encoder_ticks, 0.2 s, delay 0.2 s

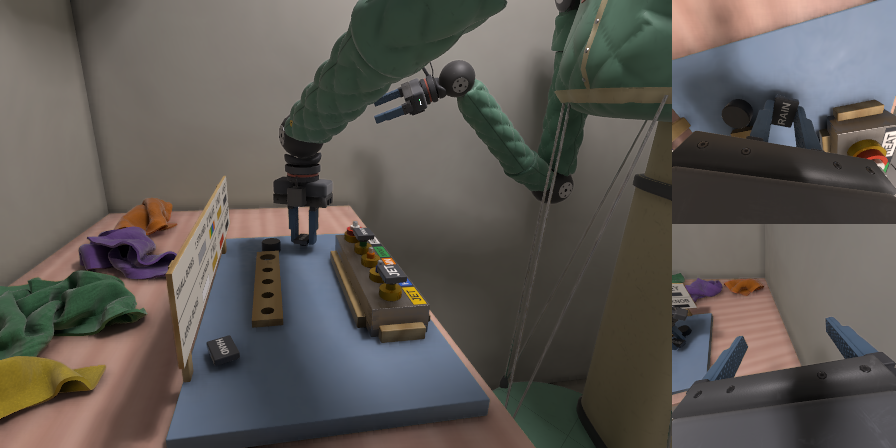R joints -7 8 -24 141 -26 -70 5, 595 -126 300, 93 -6 -37, 7 -94 34, 110. L joints 71 43 -102 97 71 -67 -40, 733 211 50, 0 0 -100, -99 17 0, 29. Torso joints 885. Camera 577 941 322, 11 -94 -31, -99 -12 1
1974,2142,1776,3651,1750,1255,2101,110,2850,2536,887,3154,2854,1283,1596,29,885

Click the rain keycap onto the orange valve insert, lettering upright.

1973,2141,1775,3651,1749,1256,2101,110,2887,2636,899,3275,2864,1244,1717,23,886
